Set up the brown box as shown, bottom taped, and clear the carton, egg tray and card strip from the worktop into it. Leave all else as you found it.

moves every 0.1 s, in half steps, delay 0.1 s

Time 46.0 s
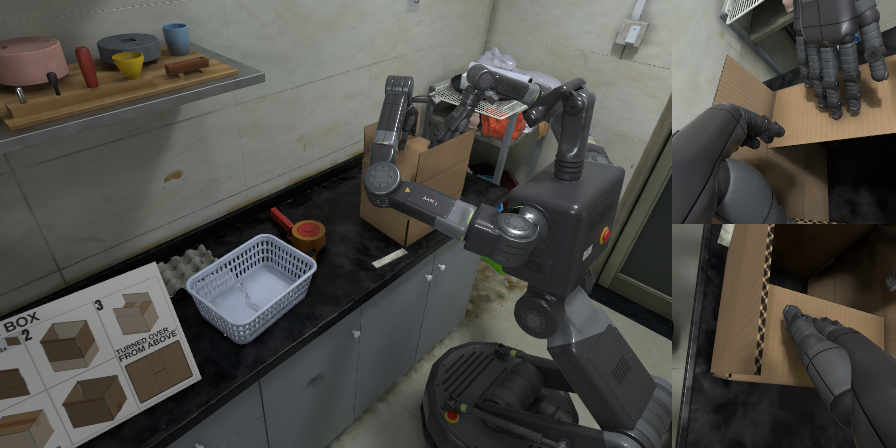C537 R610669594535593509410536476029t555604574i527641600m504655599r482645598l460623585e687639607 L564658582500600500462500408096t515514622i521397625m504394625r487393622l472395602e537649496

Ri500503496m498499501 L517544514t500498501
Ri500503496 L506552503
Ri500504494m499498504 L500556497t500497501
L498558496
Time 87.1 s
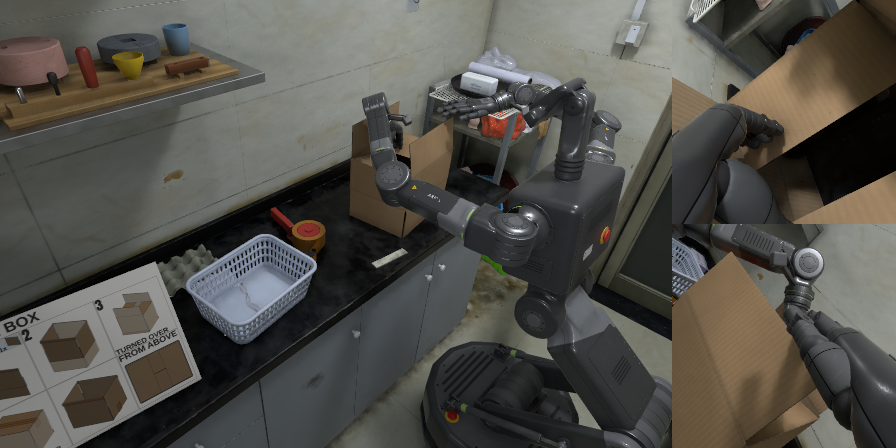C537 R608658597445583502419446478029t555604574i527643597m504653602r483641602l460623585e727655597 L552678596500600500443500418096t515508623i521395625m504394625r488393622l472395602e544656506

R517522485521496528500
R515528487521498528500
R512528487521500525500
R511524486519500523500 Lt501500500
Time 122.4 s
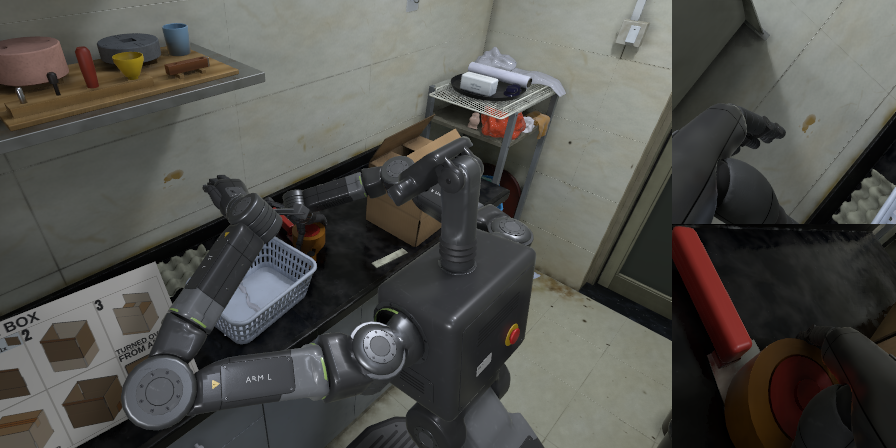C537 R482728539500600499533501594096t515479617i521615618m504607624r488608621l471607601e549653510 L446640449460582541529554421096t515512623i521399626m504394626r487393622l473398603e443643342

R503474503l500499501
R503462503t500501501i500498501m500496501r500499500l500498501
R504460498t500505502i500497502
R503462497t500507503i500496502e503474497
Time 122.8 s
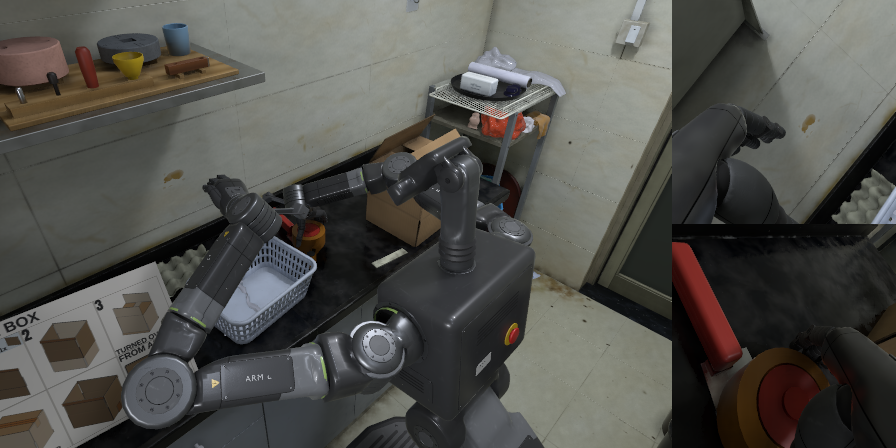C537 R482722540500600500533500594096t515479617i521614619m504605625r488608621l472605602e549651510 L446641450460582541529554421096t515512623i521399626m504394626r487393622l473398603e443643342

R501466499t500507503i500497502m500497501l500502499
R501478499t500507503i500497502m500496501
R501490499t500506502i500497502
Rt500501500m500497500r500501500l500499501
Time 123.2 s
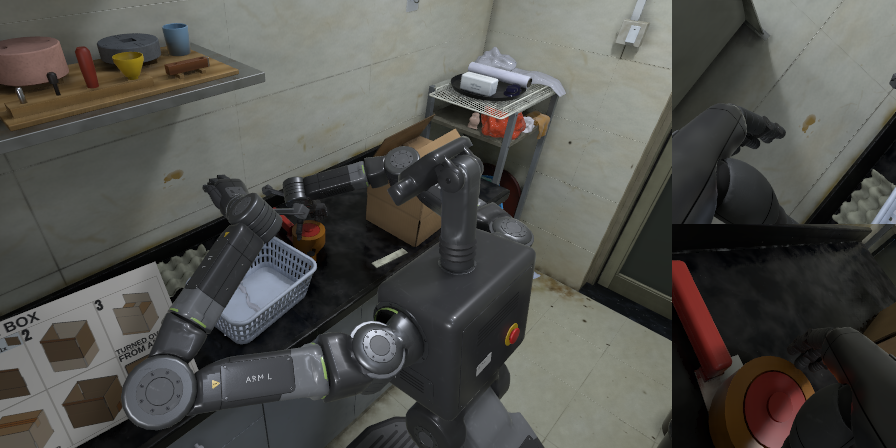C537 R482717539500600500533500594096t515489621i521609621m504602626r488608621l472607601e550646510 L446640449460582541529554421096t515512623i521399626m504394626r487393622l473398603e443643342

Rt500499500i500498501m500497500l500498501
Rt500500501i500498501m500497500
Rt500503501i500498501m500497500r500499500
Rt500505501i500497501m500496500l500502499
R503498497t500506501i500497501m500496500
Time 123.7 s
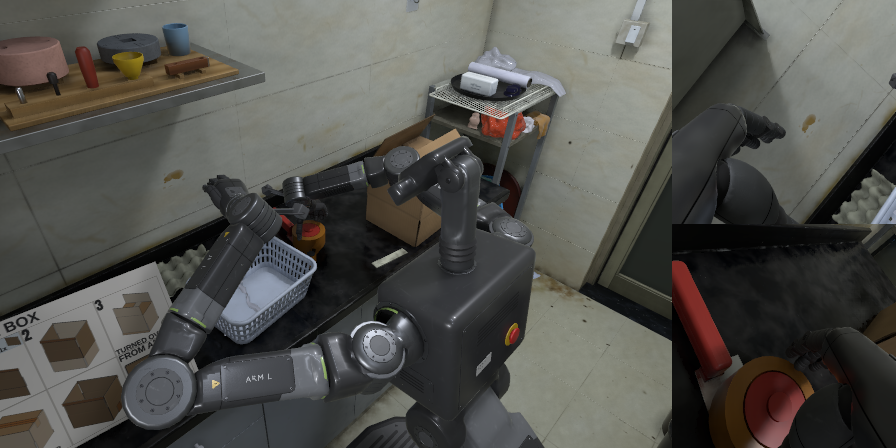C537 R482717539500600500533500594096t515489622i521606623m504601625r488608621l472604602e550646510 L446640449460582541529554421096t515512623i521399626m504394626r487393622l473398603e443643342

Rt500506501i500496501m500496500
Rt500505501i500497501m500496500r500495501l500498501
Rt500505501i500497501m500495500
Rt500505501i500498501r500496501
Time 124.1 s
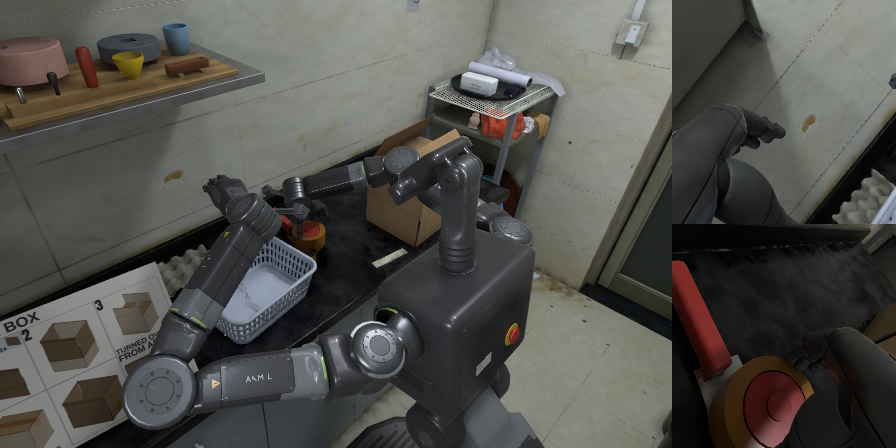C537 R482717539500600500533500594089t515497623i521602624m504599625r488605621l472605602e550646510 L446641449460582541529554421096t515512623i521399626m504394626r487393622l473398603e443643342

Rt500505501i500498501r500497501l500501499
Rt500504501i500498501m500496501l500502499
Rt500500501i500500499m500498500r500500499l500503498
Rt499490498i500508496m500508497r500508497l500506496
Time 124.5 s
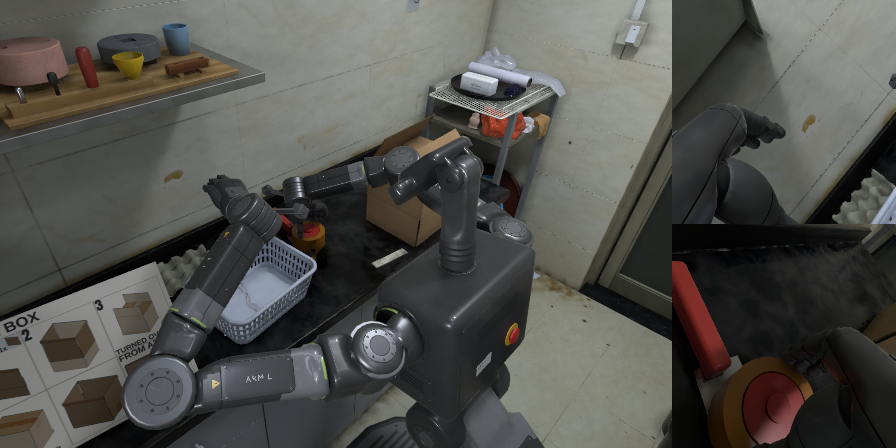C537 R482716539500600500533500594082t515502625i521599625m504598625r488601622l471606601e550646510 L446640449460582541529554421096t515512623i521399626m504394626r487393622l473398603e443643342

Rt499479494i500517492m500514495r500512495l501508494
Rt498477492i500518492m500521493r500516493l500508493
Rt498483492m500515494r500512494l500505495
Rt498492495
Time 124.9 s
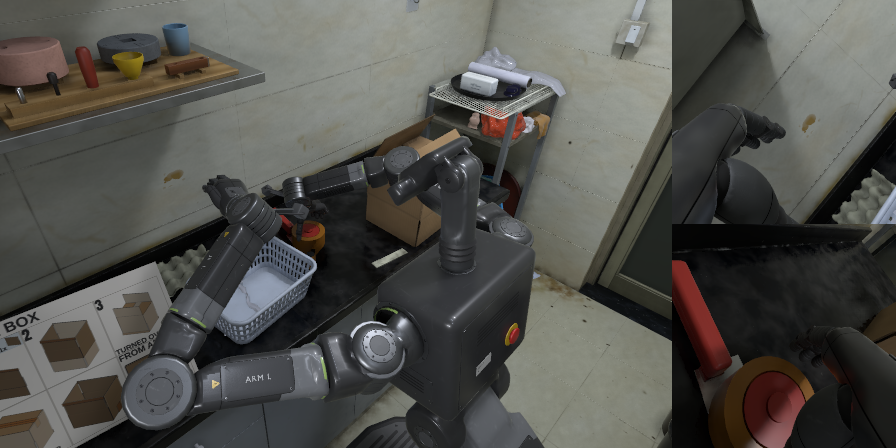C537 R482717539500600500533500594096t514478618i521618617m504618618r488618615l472614595e550646510 L446641449460582541529554421096t515512623i521399626m504394626r487393622l473398603e443643342

Rt501496498
hold
R503504500t502499500
R503512500
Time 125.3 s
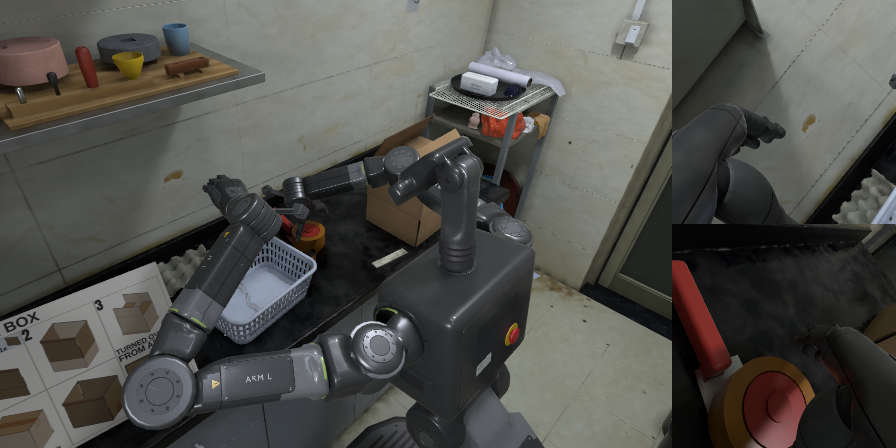C537 R482717539500600500533500594096t515474616i521619616m504620617r488620613l472614595e550647510 L446640449460582541529554421096t515512623i521399626m504394626r487393622l473398603e443643342

R503520500
R503522500
R503522500
R503522500
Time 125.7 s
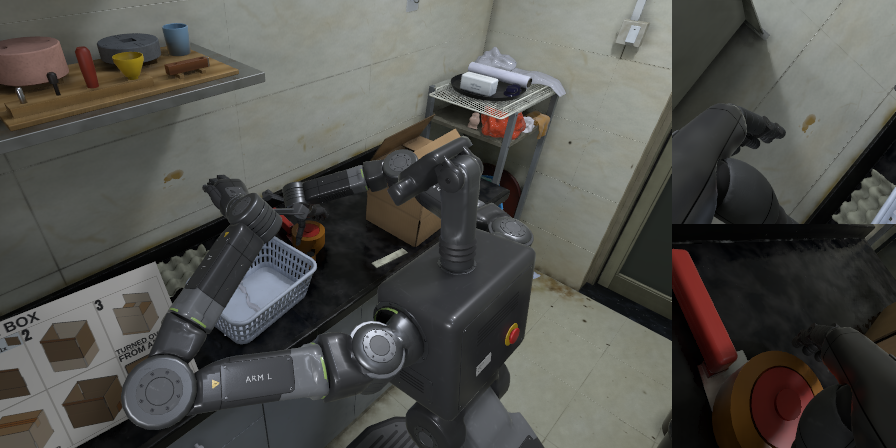C537 R482722539500600500533500594096t515474616i521619616m504620617r488620613l472614595e549650510 L446641449460582541529554421096t515512623i521399626m504394626r487393622l473398603e443643342

R503516500
R501506501
hold
hold
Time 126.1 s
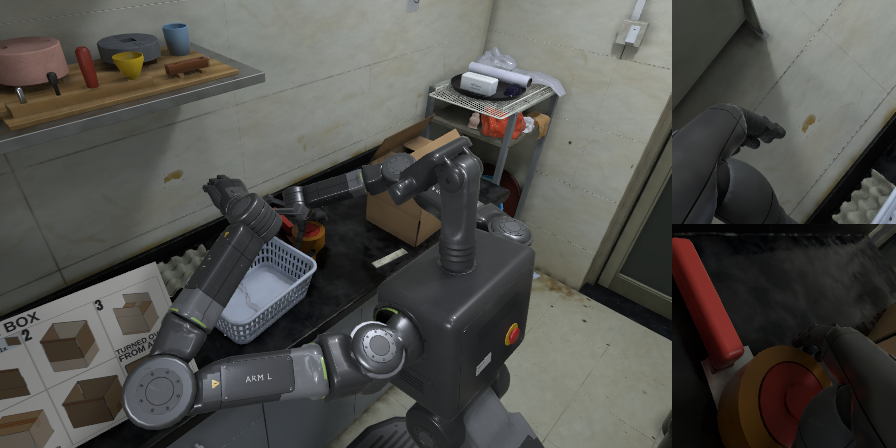C537 R482725539500600500533500594096t515474616i521619616m504620617r488620613l472614595e549651510 L446640449460582541529554421096t515512623i521399626m504394626r487393622l473398603e443643342

Rt500505503i500494504m500495504r500495503l500488509
hold
Ri500494504m500495504r500495503
Rt500503501i500494503m500494503r500496503l500496502
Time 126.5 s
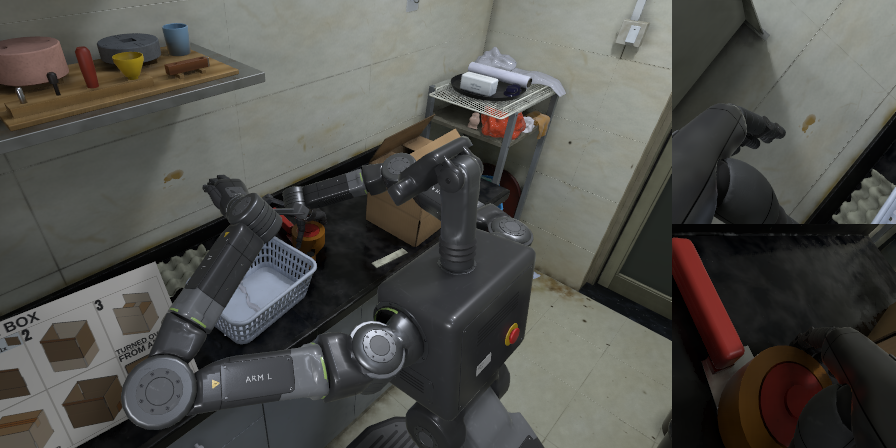C537 R482725539500600500533500594096t515478618i521614620m504616620r488616616l473602604e549651510 L446640449460582541529554421096t515512623i521399626m504394626r487393622l473398603e443643342

Rt500503501i500494503m500494503r500496503l500495502
Rt500503501i500494503m500494503r500496503l499495502
Rt500502502i500498502m500495503r500495503l499495502
Rt500504503i500501500m500495502r500495502l499499500
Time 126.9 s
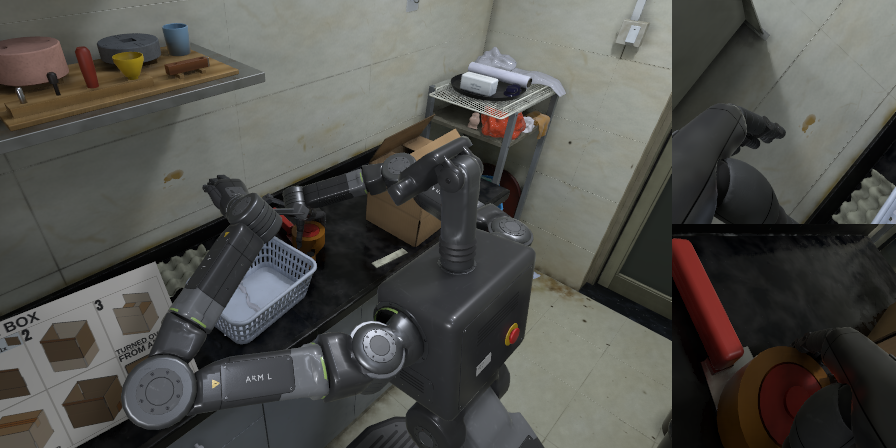C537 R482724539500600500533500594096t515481619i521609623m504608625r488610620l473592608e549651510 L446640449460582541529554421096t515512623i521399626m504394626r487393622l473398603e443643342

Rt500499500i500501499m500495501r500494501
Rm500495500r500495501
Rm500495500r500494500
Rt500503501m500501500r500497500l500504498
